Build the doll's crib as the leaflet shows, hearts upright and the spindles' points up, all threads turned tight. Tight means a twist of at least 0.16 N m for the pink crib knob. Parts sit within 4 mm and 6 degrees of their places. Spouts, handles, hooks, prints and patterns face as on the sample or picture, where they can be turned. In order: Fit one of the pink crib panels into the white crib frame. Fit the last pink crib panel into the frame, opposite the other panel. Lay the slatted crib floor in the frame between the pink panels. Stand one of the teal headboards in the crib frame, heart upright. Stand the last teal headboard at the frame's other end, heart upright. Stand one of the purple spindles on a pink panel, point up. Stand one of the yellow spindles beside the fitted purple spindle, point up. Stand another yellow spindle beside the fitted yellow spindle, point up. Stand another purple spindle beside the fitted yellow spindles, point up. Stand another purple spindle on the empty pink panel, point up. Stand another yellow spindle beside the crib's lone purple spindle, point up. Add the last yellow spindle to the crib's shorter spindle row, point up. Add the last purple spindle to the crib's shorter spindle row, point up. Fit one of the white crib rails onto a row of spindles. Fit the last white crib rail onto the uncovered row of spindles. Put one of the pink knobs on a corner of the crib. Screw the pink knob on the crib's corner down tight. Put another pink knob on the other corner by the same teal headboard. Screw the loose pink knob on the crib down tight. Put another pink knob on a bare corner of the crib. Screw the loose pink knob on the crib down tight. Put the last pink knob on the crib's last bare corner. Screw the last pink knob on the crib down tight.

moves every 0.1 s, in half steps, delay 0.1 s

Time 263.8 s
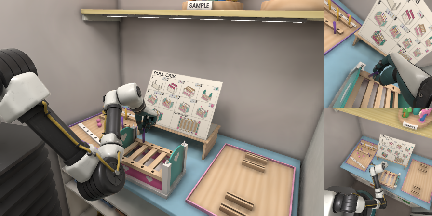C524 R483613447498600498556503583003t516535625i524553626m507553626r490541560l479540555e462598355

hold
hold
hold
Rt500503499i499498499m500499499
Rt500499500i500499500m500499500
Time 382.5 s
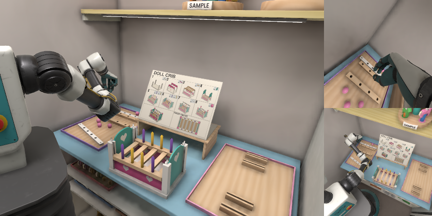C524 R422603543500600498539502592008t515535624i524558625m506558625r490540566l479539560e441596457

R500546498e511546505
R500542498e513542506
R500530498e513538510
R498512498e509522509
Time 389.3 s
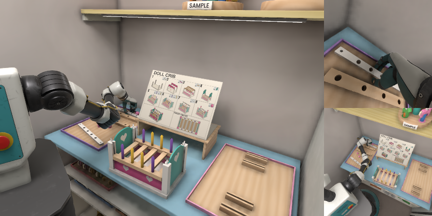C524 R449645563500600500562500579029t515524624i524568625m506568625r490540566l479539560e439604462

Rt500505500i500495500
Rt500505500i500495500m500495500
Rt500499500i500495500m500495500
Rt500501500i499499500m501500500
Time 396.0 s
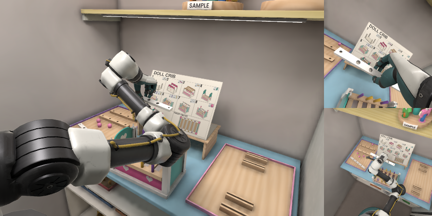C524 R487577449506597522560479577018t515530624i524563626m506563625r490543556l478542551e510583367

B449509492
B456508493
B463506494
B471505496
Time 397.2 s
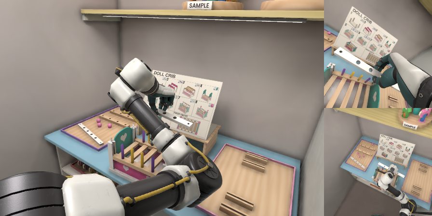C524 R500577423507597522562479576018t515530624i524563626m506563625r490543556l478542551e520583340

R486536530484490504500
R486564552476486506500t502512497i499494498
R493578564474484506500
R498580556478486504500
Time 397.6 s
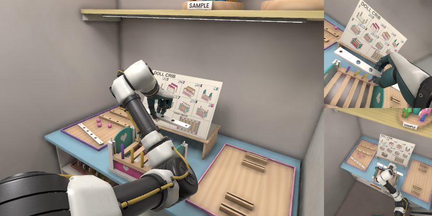C524 R498587431502600508556493583018t515530624i524563625m506563625r490543556l478542551e504593348

R500570540486490502500
R502552522492496502500
R502538510
R500528504500500500500
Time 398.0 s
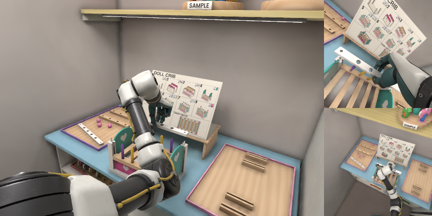C524 R498598437500600500552500585018t516530624i524563625m506563625r490543556l478542551e499595350

R498526502
R498516500
R500506498500500500500
hold
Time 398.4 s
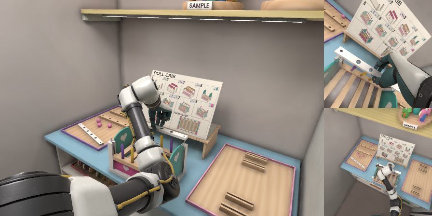C524 R498602437500600500552500585018t516530624i524563625m506563625r490543556l478542551e499597349

hold
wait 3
R500510498500496500500
R500518498
R500518498500496500500
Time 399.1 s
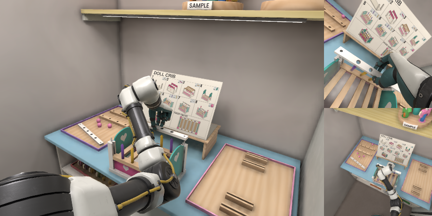C524 R498603437500600500551500586018t516530624i524563625m506563625r490543556l478542551e500597348

R500510498
R500506500
hold
R498504498
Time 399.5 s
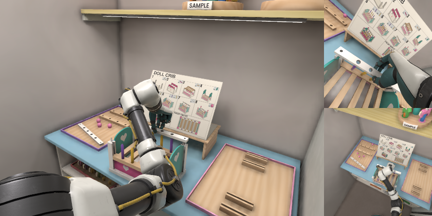C524 R499605438500600500550500587018t516530624i524563625m506563625r490543556l478542551e500597347

R496504494
hold
R498504498
R500504500
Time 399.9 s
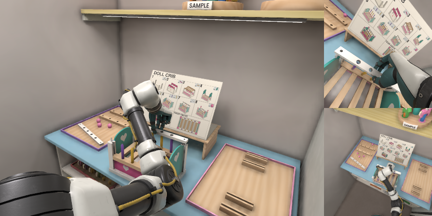C524 R498605437500600500550500587018t516530624i524563625m506563625r490543556l478542551e500598347

R500504500
R500502498
hold
hold
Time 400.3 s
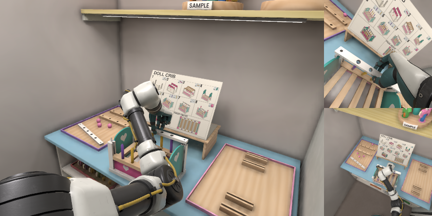C524 R498606437500600500550500587018t516530624i524563625m506563625r490543556l478542551e500598347

hold
R498506498t500512496
R498512498
R500518498
R500516498
hold
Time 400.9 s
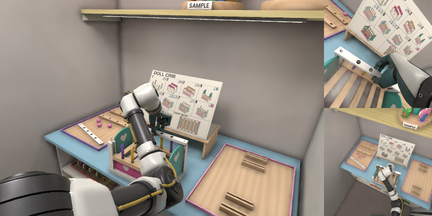C524 R498609437500600500550500587018t515530624i524563625m506563625r490543556l478542551e501599346

hold
hold
Rt500506499i499497499m500497499
Rt500501500i500500501m500499500
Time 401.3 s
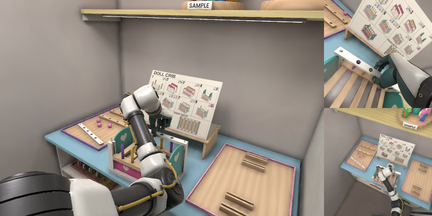C524 R498609437500600500550500587019t515530624i524563625m506563625r490543556l478542551e501599346

Rt500498500i500502500m500502500
Rt500496500i500504500m500505500
Rt500492500i500509499m500510500r500499502l500499501
Rt500492500r500497503l500500503
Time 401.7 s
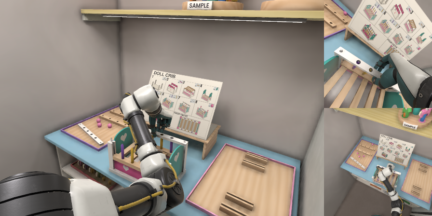C524 R498609437500600500550500587027t515525624i524567625m506568625r490543556l478542551e501599346

Rt500496500m500505500r500498506l500499504
Rr500499504l501497504
Rl501498505
Rr500500502
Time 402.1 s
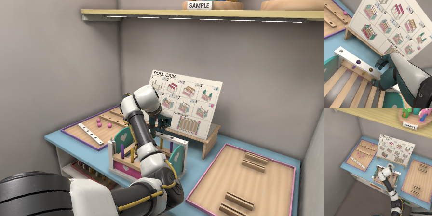C524 R498609437500600500550500587037t515521624i524573625m506573625r490541561l478539556e501599346

Rr500500502
Rr500500502l500500502
R498492498r500500502
R498476498r500500502
R496458498r500500502
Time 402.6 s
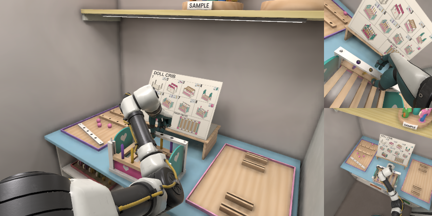C524 R498608437500600500550500587037t515521624i524573625m506573625r490541564l478539559e500599346

R490444496
R482448496
R474462494
R478480496
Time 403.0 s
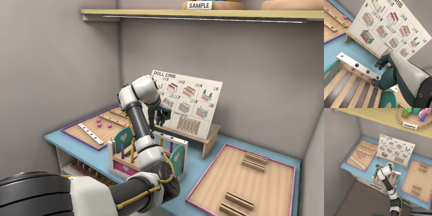C524 R496599437500600500550500587037t515521624i524573625m506573625r490541566l478539559e496596351

hold
R496498498
hold
hold
B502501499
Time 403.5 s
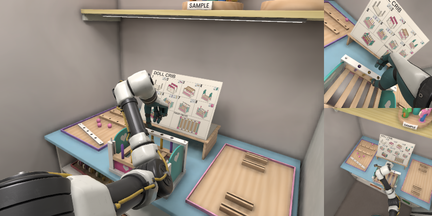C524 R494597437500600500550500587037t515521624i524573625m506573625r490541566l478539559e494596351

B506503498
B512506496
B518510493
B524513490
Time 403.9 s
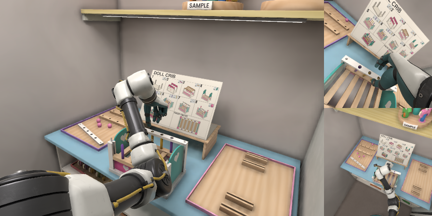C524 R493597438500600500551500586037t515521624i524573625m506573625r490541566l478539559e491596353

B529516488
B534518486
B539521484
B543523483
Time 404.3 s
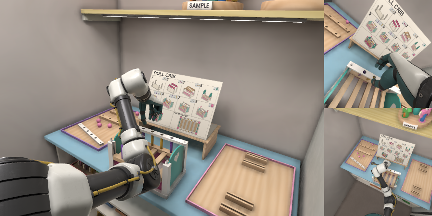C524 R487597444500600500554500584037t515521624i524573625m506573625r490541566l478539559e482596360

B546524482
B548525481
B549526480
B551527479
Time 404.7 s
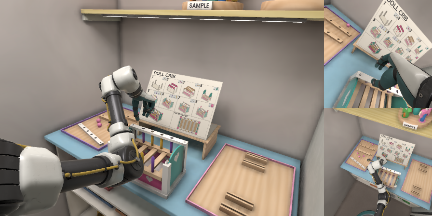C524 R479597454500600500558500581037t515521624i524573625m506573625r490541566l478539559e469596370

B551527479
B551527479
B549526481
B546524482
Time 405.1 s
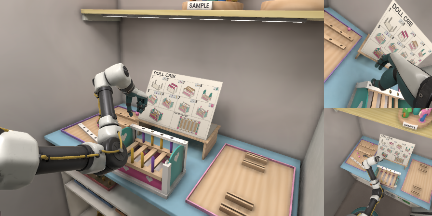C524 R470597464500600500563500578037t515521624i524573625m506573625r490541566l478539559e456596381

B543523483
B540521484
B536519485
B530516487
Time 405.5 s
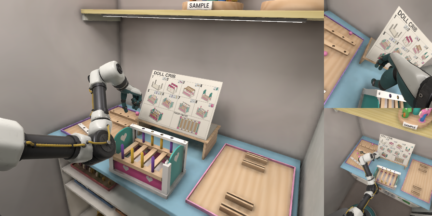C524 R464597473500600500567500574037t515521624i524573625m506573625r490541566l478539559e446596390

B524513490
B519510493
B513507495
B507504497
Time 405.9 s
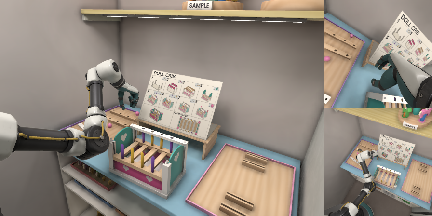C524 R461597478500600500569500572037t515521624i524573625m506573625r490541566l478539559e441596395

R499500496
hold
hold
hold
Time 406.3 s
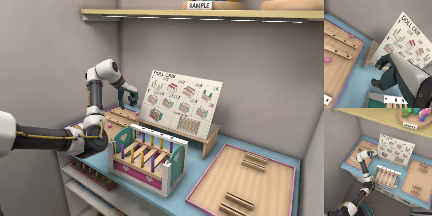C524 R461597479500600500569500572037t515521624i524573625m506573625r490541566l478539559e441596395

hold
hold
R493500498
R471504501
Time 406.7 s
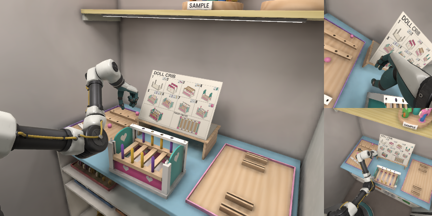C524 R461597479500600500569500572037t515521624i524573625m506573625r490541566l478539559e441596396

R442512507500502500500
R413528516500504500500
R398542520500506502500
R391552526500506502500
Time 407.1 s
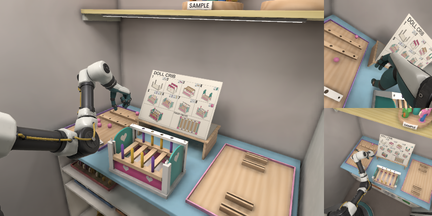C524 R446602482499600500571501571037t515521624i524573625m506573625r490541566l478539559e427602400

R394556529500506500500
R393556534501506498500
R393556534
R392556532
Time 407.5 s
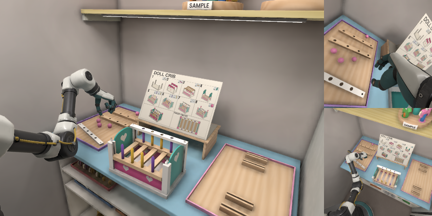C524 R426613488500600500573500568037t515521624i524573625m506573625r490541566l478539559e406607403

R398556528500502500500
R409562523
R424564519
R452560512
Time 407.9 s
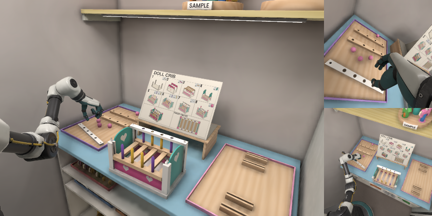C524 R408624493500600500574500567037t515521624i524573625m506573625r490541566l478539559e391608403

R474550505
R492532500
hold
hold
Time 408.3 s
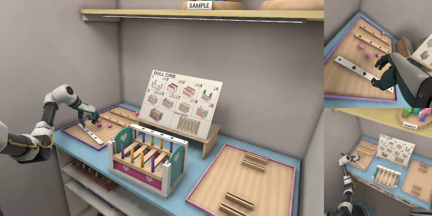C524 R405631494500600500574500567037t515521624i524573625m506573625r490541566l478539559e389610401

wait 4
R499498496
hold
hold
hold
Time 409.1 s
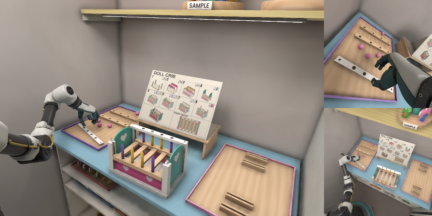C524 R405631494500600500574500567037t515521624i524573625m506573625r490541566l478539559e389610401

R499520496
R499540494
R498556492
R497554495
R497548497
